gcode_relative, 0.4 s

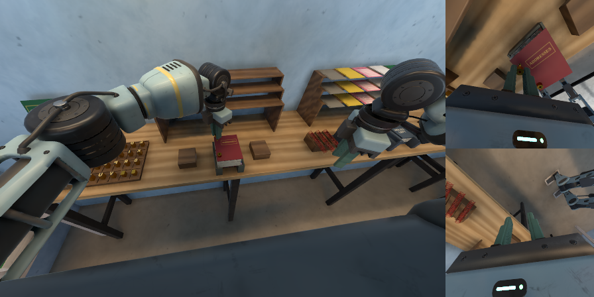R 362 -369 1040, -1 0 -100, -87 49 1, 32. L 570 -46 980, 0 0 -100, -82 -57 0, 15. Base. Head -8 49. Camera 158 -11 1372, 65 -9 -76, -14 -99 0

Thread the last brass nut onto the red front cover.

T2 G91 G1 X1.0 Y0.2 Z-13.9 A0.0 B0.0 C0.0 S0.0
